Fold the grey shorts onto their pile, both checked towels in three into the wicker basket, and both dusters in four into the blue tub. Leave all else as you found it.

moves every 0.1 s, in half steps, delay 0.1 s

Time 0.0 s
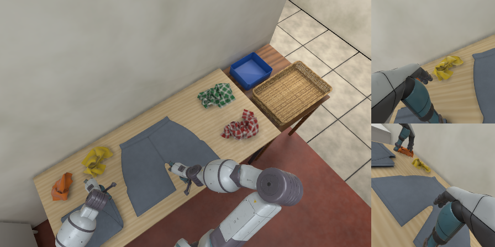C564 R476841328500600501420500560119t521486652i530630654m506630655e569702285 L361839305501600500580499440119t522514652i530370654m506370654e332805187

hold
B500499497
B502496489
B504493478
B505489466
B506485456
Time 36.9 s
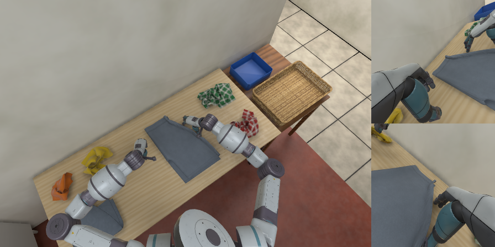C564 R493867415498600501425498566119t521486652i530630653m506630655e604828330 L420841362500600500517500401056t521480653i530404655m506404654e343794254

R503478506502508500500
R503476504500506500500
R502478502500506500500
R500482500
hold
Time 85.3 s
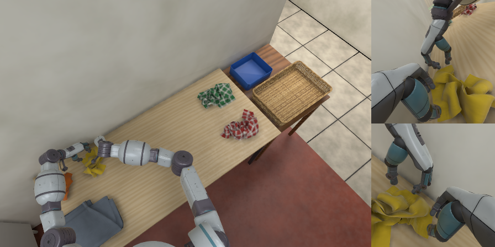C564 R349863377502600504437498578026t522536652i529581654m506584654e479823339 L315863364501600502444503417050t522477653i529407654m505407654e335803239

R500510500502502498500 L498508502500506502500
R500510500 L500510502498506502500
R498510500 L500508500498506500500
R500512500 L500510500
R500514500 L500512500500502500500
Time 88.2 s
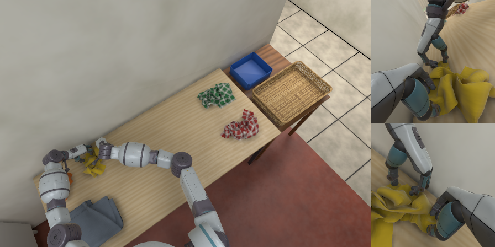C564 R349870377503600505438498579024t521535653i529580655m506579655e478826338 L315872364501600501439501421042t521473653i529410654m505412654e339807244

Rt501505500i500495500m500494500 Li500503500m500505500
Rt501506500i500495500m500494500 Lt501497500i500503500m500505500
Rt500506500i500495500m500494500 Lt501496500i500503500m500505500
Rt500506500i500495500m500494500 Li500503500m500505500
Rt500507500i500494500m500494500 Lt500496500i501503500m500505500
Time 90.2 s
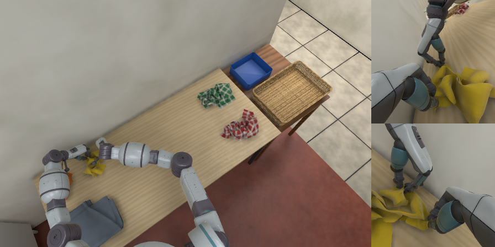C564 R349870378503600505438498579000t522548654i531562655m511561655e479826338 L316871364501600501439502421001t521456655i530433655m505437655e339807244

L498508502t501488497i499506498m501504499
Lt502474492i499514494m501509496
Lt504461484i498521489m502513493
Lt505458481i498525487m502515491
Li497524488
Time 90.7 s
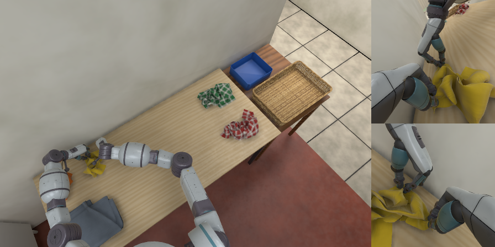C564 R349870378503600505438498579000t522548654i531562655m511561655e479826338 L315871364501600502439502421000t522455654i533436655m506436656e340807244

hold
hold
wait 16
R500500500498496500500 L500502500
R500494500498490500500 L500494500500502500500
R500484502498484500500 L500484500500504500500
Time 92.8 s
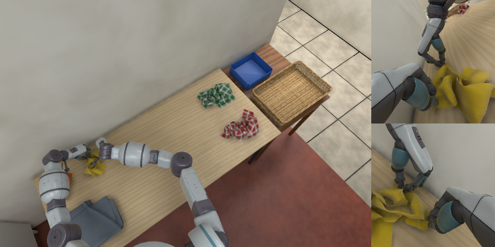C564 R349870377503600505437498578000t522548654i531562655m511561655e479826338 L315871364501600502439502421000t521454654i530435655m509435656e339807244

R502474502498480500500 L502474498500504500500
R504466501498476500500 L504466497498506500500e498474502
R506464501498474500500 L503462495498506500500
R505460503496472503500 L504456497500506500500
R507460503496470501500 L503460495498506500500
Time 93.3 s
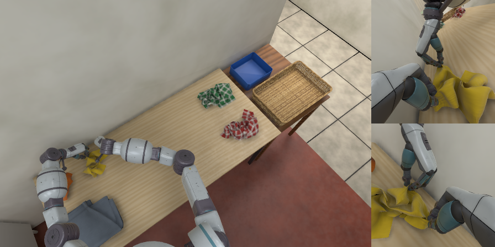C564 R350863378502600504424499565000t522548654i531562655m511561655e482822341 L316864364501600501435501424000t521454654i530435655m509435656e339802244

R507456503496468501500 L503454495498506500500
R509456503496470501500 L507452495498508500500
R509456503496470501500e512474512 L507454493500508500500
R509454503496470503500 L507454495500506500500
R510452502498470500500 L509450495498506500500
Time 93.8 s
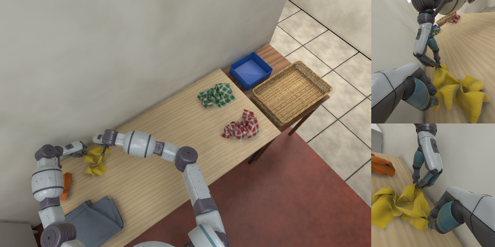C564 R352852378501600501409500541000t521548654i531561654m511562655e486817344 L317852363500600501430501428000t521454654i530435655m509435656e337797244

R512452502498468500500 L513448494498506500500
R515446504498468500500 L515448494500506500500e491472493
R517446504500468500500 L517446491500506500500
R520444501500468498500 L523442492500506498500
R522444501500468498500 L525446492500506498500
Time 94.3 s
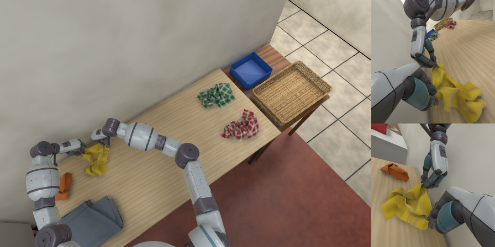C564 R355838379499600501401499514000t521548654i531561654m511562655e487810346 L321838361499600500427500432000t521454654i530435655m509435656e335791242

R525442502498470500500 L527444494500508500500
R527444502498470498500 L531444493500508500500
R529442504500468498500 L534444495500506500500e493470497
R529444504500468498500i498478489 L531444493498506498500
R531448503500470498500e497466505 L532446495498506498500
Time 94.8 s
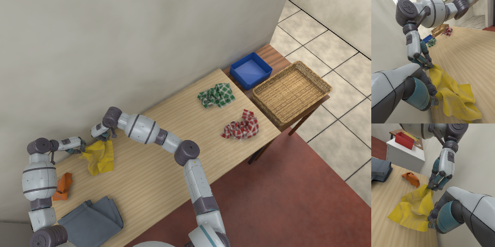C564 R362823379500600501401500485000t521548654i531561654m511562655e487803348 L328824359499600501423500437000t521454654i530435655m509435656e333785240

R531450503500470498500e497464505 L534450497500506500500
R533452507500476498500e501470504 L536452501500504500500
R536452509498482500500e507472507 L536454501
R540454510498484500500 L541454504500502498500
R547456513500486498500 L546454507
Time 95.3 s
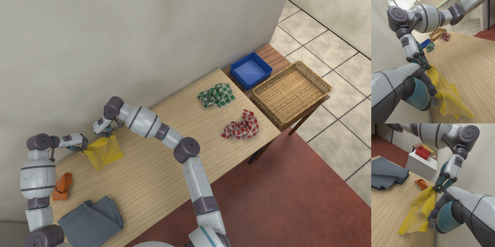C564 R370810380499600500408500462000t520548654i530561654m511562655e487795350 L337810358500600500420500440000t521454654i530435655m509435656e333779240

R550456513500486498500 L552458510500504500500
R553460514500486498500 L554458512
R553460516500486498500 L557460514
R553462516500486500500 L555462514500502498500e513476516
R551468515500488500500 L549468515
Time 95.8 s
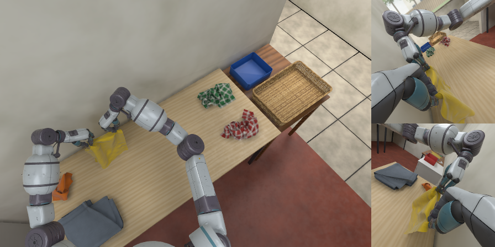C564 R384798384500600500413500450000t520548654i530561654m511562655e493790352 L351798361500600500419500441000t521454654i530435655m509435656e335775243

R545474513500490498500 L545472513
R534480511500492498500 L536480511500502500500
R524484509500494498500 L526486508
R513490504 L513492504
hold
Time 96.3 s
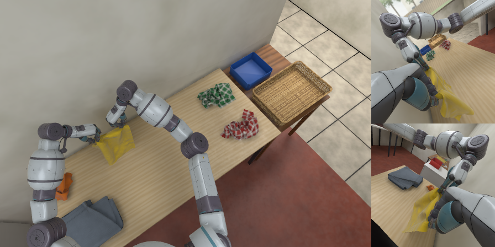C564 R394792387500600500418500443000t520548654i530561654m511562655e497787353 L362792364500600500418500443000t521454654i530435655m509435656e338771247

hold
hold
R500502500500498500500
hold
hold
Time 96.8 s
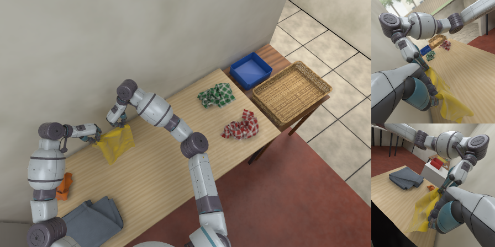C564 R395791387500600500418500443000t520548654i530561654m511562655e497786353 L362791364500600500418500443000t521454654i530435655m509435656e339771247

hold
hold
hold
hold
hold
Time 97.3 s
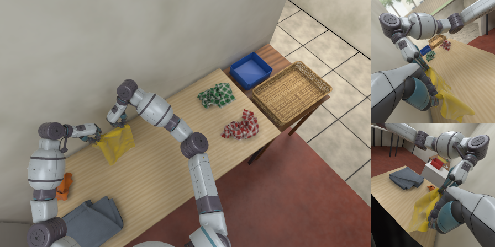C564 R395791387500600500418500442000t520548654i530561654m511562655e497786353 L362791364500600500418500443000t521454654i530435655m509435656e339771247

hold
hold
hold
hold
hold
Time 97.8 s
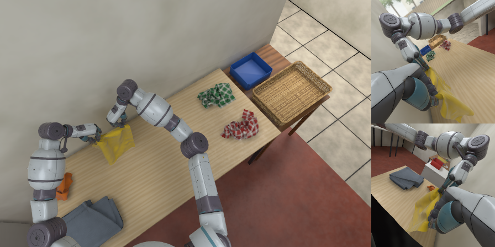C564 R395791387500600500418500442000t520548654i530561654m511562655e497786353 L362791364500600500418500443000t521454654i530435655m509435656e339771247

hold
hold
hold
hold
hold
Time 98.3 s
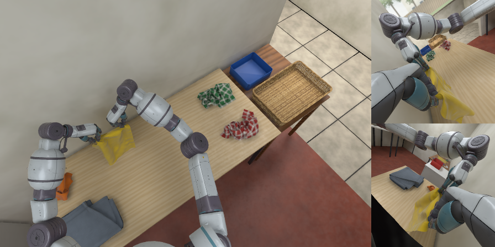C564 R395791387500600500418500442000t520548654i530561654m511562655e497786353 L362791364500600500418500443000t521454654i530435655m509435656e339771247

hold
hold
hold
R497500505502500502500 L497500505502500502500
R493500509505500503500 L493500509505500503500
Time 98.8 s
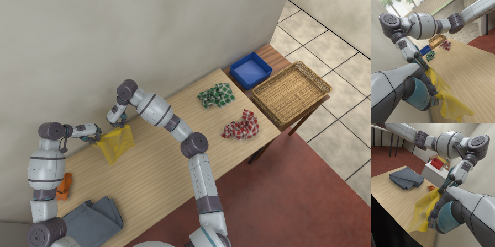C564 R395791387500600500418500442000t520548654i530561654m511562655e497786353 L362791364500600500418500443000t521454654i530435655m509435656e339771247

R492500511505500503500 L492500511505500505500
R490500514507500505500 L490500514507500505500
R490500516509500507500 L488500516509500507500
R488500516509500507500 L488502516509500507500
R488502516511498508500 L488502516511500508500
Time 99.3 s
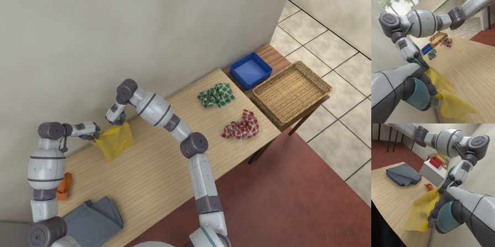C564 R392791391496600507418500443000t520548654i530561654m511562655e497786353 L359791368495600507418500443000t521454654i530435655m509435656e339770248

R488502516513498508500 L488502516513500508500
R490504516514500510500 L488502514514500510500
R490502514514500510500e519506503 L490504514514500510500e492500485
R494504513516500512500 L492506511516500510500
R495504509516500512500 L493506507516500510500
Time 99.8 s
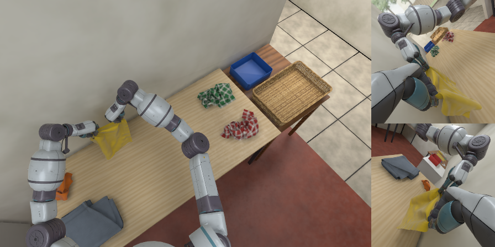C564 R389792396488598518418500442000t520548654i530561654m511562655e499787353 L356792373487598518418500442000t521454654i530435655m509435656e338771246

R497508507514500512500 L495506505516500510500
R495508505514500512500 L497506505514500510500
R499510504514500510500 L494508503514500512500
R500508502514500510500 L498508502516500512500
R500510500514500512500 L500510500516500510500
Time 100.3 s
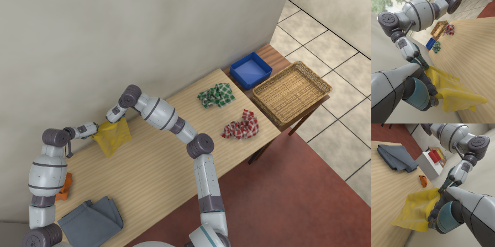C564 R388794398479593531418500443000t520548654i530561654m511562655e505792354 L354794375478592531418500442000t521454654i530435655m509435656e334774240

R502510500516500512500 L500512498514500510500
R504514497516500510500 L501514496514500510500
R503518495514498510500 L503518495516502510500e481512468
R509530491514498512500e544534497 L504530489516502510500
R512544486514500512500e554542494 L510544484514500510500
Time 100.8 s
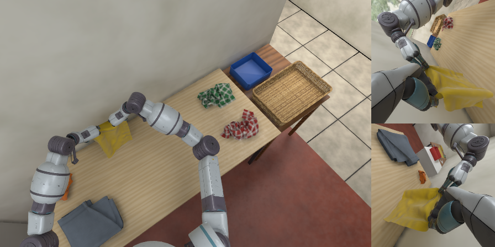C564 R388797398470585543418500442000t520548654i530561654m511562655e513799354 L354798374470585543418500443000t521454654i530435655m509435656e329778233

R517548479514500512500e560540493 L515548479514500510500
R520550475514500510500e557548489 L518552473514500510500
R520536473511500508500e551536490 L520536471511500506500
R521524468507500505500 L521524468507500503500
R525516464 L525516466504502501500
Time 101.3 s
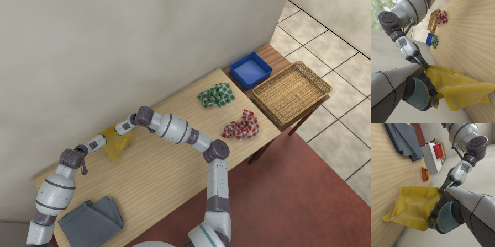C564 R392808392463576553418500443000t520548654i530561654m511562655e528810351 L358808368463577552419500442000t521454654i530435655m509435656e324784223

R528516461500498502500 L528516461502502502500
R532512459502498502500 L530514457
R534512454 L534512454500500500500
R532510455502500502500 L532510455500500502500
R530514457 L532514457502500502500
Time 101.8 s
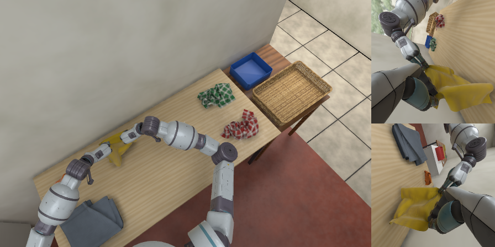C564 R400811381462575554418500442000t520548654i530561654m511562655e539814349 L366811357462575554418500442000t521455654i530435655m509435656e321787214

R528516461 L528518461
R527520462 L527522464
R527524464 L525522464
R527526464 L525526464
R525526466e539502488 L527528464e495506479
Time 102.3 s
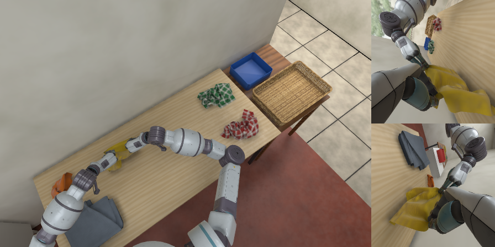C564 R407816371461574555418500442000t520548654i530561654m511562655e549817346 L373816347462574555418501442000t521455654i530435655m509435656e319790207

R525528466 L527528466
R525530466 L525528466
R525532464 L525532466
R525530466 L525532466
R525530466 L523530466498500500500
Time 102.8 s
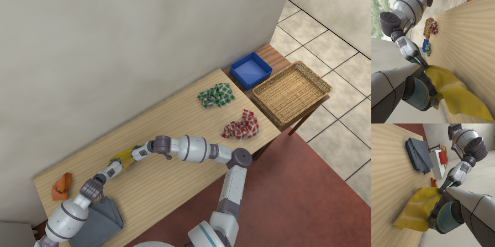C564 R414824361461574555418500442000t520548654i530561654m511562655e559818342 L380824338462574555418501443000t521455654i530435655m509435656e317794201

R525530466 L523530466
R523530466498500498500 L525530466498500498500
R523530468 L525530468
R523532468 L523532468498500498500
R523532466498500498500 L523532468e500512486
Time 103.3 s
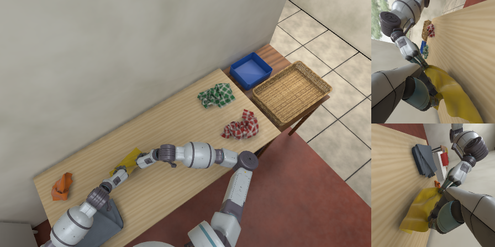C564 R420832352462575554418500443000t520548654i530561654m511562655e568820338 L386832329462575554418500442000t521455654i530435655m509435656e317799196

R523532468 L523532468498500498500
R523532468 L523532466
R523532466 L523532468
R523530466498500498500 L523530468
R523530468 L523530468498500498500
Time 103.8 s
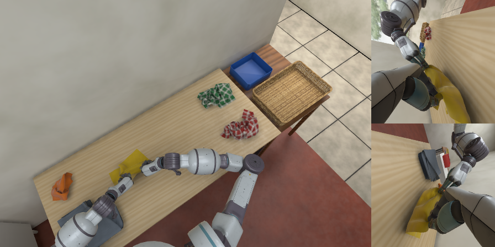C564 R427840343463576554418500443000t520548654i530561654m511562655e576821334 L393841320463576554418500442000t521454654i530435655m509435656e317804192

R523528468498498498500 L523528468496500499500
R522526470496498499500 L521526468496500499500
R520520473495500497500 L520522473495500497500
R519518477495500495500 L516518475493500495500
R515514479495500495500 L515514479e499498496
